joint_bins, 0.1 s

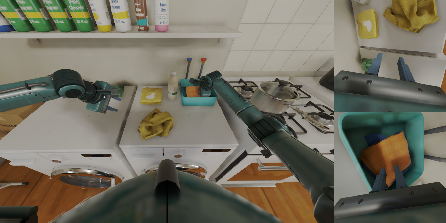R joints 59 19 -44 58 32 -63 -65, 724 -214 934, 63 2 -78, 78 0 63, 22. L joints 94 66 -96 122 66 -61 -44, 493 231 1024, 54 -17 -82, -79 24 -57, 40. Torso joints 428. Base. Head 0 45. Camera 111 0 1358, 71 0 -71, 0 -100 0

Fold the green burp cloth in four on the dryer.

130 132 130 140 129 117 131 67 128 128 128 128 128 128 128 93 128 128 128 128 128 128
